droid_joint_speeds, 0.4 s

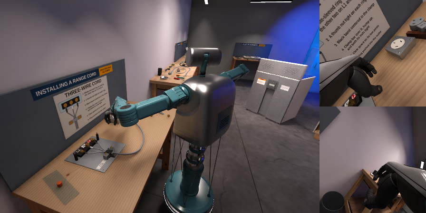R joints 43 109 -93 122 -70 -45 164, 376 -498 131, 64 2 -76, 76 -16 64, 18, tips 17 23 106, 17 70 108, 6 44 75. L joints 36 83 -45 111 48 -57 60, 460 469 97, 0 0 -100, -93 -37 0, 36, tips 16 -21 124, 24 -72 125, 6 -72 125. Torso joints 344. Base. Camera -473 868 723, 65 -61 -45, -67 -74 4

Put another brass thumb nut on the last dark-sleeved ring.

[0.00, 0.00, 0.00, 0.00, 0.00, 0.00, 0.00, 0.81, 0.000, 0.000, 0.000, 0.000, 0.000, 0.000, 0.000, 0.000, 0.000, 0.27, -0.82, -0.03, 0.24, -0.55, -1.09, 0.52, 0.63, 0.000, 0.000, 0.000, 0.000, 0.000, 0.000, 0.000, 0.000, 0.000, 0.000, 0.000, 0.000, 0.000]
